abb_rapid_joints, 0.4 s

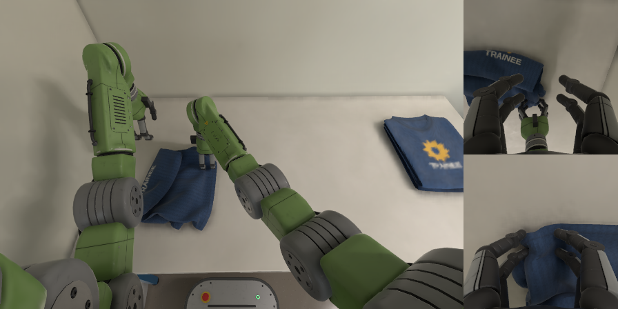R joints -30 40 15 36 144 111 -7, 578 90 18, 0 1 -100, -100 -1 0, 44, tips 19 -30 146, 18 29 146, -18 32 146, -18 -30 146. L joints 9 4 78 35 126 141 -64, 583 276 201, 14 0 -99, 99 1 14, 57, tips 18 36 146, 18 -36 147, -18 -36 147, -18 36 147. Torso joints 707. Base. Head 0 56. Camera 105 2 742, 56 0 -83, 0 -100 0
T_ROB_R: MoveAbsJ [-29.8,40.0,15.2,36.4,144.2,111.5,-6.9], vmax, fine, tool0;
T_ROB_R: g_MoveTo 43.7;
T_ROB_R: Set_thumb [18.5,-30.4,146.3];
T_ROB_R: Set_index [18.4,29.3,146.0];
T_ROB_R: Set_middle [-18.4,31.7,145.6];
T_ROB_R: Set_ring [-18.4,-29.6,146.0];
T_ROB_L: MoveAbsJ [9.3,4.4,78.3,35.1,126.1,141.5,-63.6], vmax, fine, tool0;
T_ROB_L: g_MoveTo 56.7;
T_ROB_L: Set_thumb [18.4,36.4,146.5];
T_ROB_L: Set_index [18.4,-36.3,146.8];
T_ROB_L: Set_middle [-18.4,-36.3,146.7];
T_ROB_L: Set_ring [-18.4,36.4,146.9];
Set_torso [707.1];
Set_base [0.0,0.0,0.0];
Set_head [0.1,55.6];

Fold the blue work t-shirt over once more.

T_ROB_R: MoveAbsJ [-29.9,39.5,15.1,36.7,144.0,111.0,-6.5], vmax, fine, tool0;
T_ROB_R: g_MoveTo 0.0;
T_ROB_R: Set_thumb [18.5,-6.4,139.9];
T_ROB_R: Set_index [18.4,-0.8,135.6];
T_ROB_R: Set_middle [-18.4,0.2,136.3];
T_ROB_R: Set_ring [-18.4,0.4,135.7];
T_ROB_L: MoveAbsJ [9.3,4.4,78.5,35.1,126.0,141.6,-63.6], vmax, fine, tool0;
T_ROB_L: g_MoveTo 56.9;
T_ROB_L: Set_thumb [18.4,36.0,146.5];
T_ROB_L: Set_index [18.4,-36.6,146.9];
T_ROB_L: Set_middle [-18.4,-36.6,146.7];
T_ROB_L: Set_ring [-18.4,36.7,146.9];
Set_base [0.0,-0.2,0.0];
Set_head [-0.1,55.6];
